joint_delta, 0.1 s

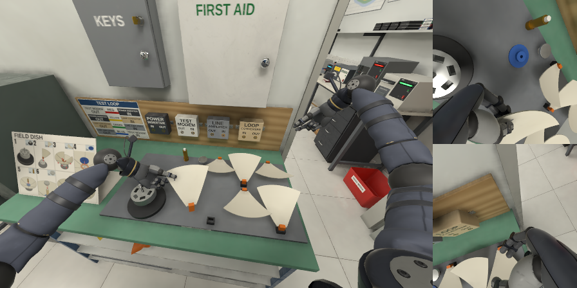R joints 61 69 -27 67 -96 96 -108, 553 -526 1151, 20 77 -60, 41 -62 -66, 41, tips 15 19 124, 23 75 125, 6 75 125, -10 40 66, -22 39 60. L joints 56 33 -53 88 -86 75 -81, 539 26 1019, -34 -91 -22, -40 -7 91, 0, tips 15 -40 124, 23 -52 125, 5 -52 125, -10 -42 56, -22 -42 51. Torso joints 744. Base. Camera 133 -25 1469, 76 -24 -61, -30 -95 0

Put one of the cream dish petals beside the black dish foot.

R499500500501500500501501t500500500i500500500m500500500r500500500l500500500 L477581530568493466568500t503483493i498508496m500509496r500500500l501501500 B500500500
